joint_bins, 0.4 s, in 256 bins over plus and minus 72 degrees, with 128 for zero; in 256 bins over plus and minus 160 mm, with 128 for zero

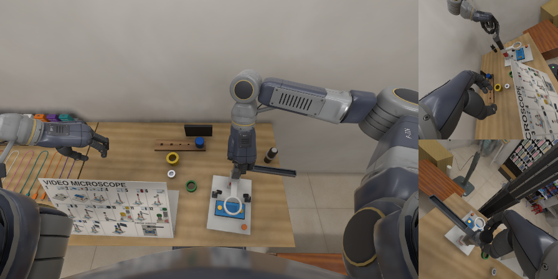R joints 30 75 -95 97 101 -98 -113, 335 -102 321, 14 1 -99, -99 -4 -14, 28, tips 15 26 124, 24 68 125, 6 69 125, -10 43 56, -22 41 51. L joints 95 45 -64 108 87 -108 -62, 323 332 371, 0 0 -100, -36 93 0, 34, tips 15 -22 124, 24 -71 126, 6 -71 125, -10 -40 66, -21 -39 60. Torso joints 829. Base. Head 0 60. Camera 100 1 853, 49 0 -87, 0 -100 0

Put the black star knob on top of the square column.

128 126 126 127 126 129 127 35 128 128 128 128 128 128 128 128 128 128 128 128 128 128 128 128 128 128 128 128 128 128 89 128 128 128 128 128 128 128 128 128 128 128 128 128 128 128 128 128 128 128 128 128
